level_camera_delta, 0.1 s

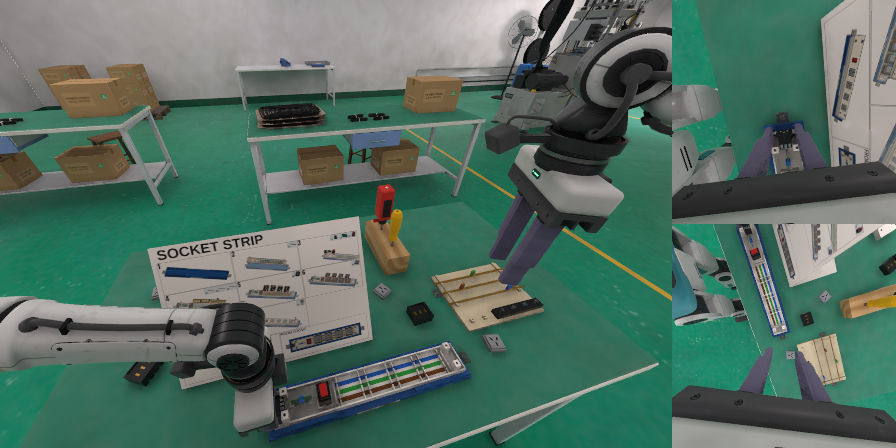R 264 285 267, 0 100 0, 20 0 98, 42. L -122 550 154, -1 100 0, -25 0 97, 40. Base. Camera 1388, 0 61 79, 100 0 0

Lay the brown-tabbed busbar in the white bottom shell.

R501503503500499500500 L500498500500500500500 B500500500
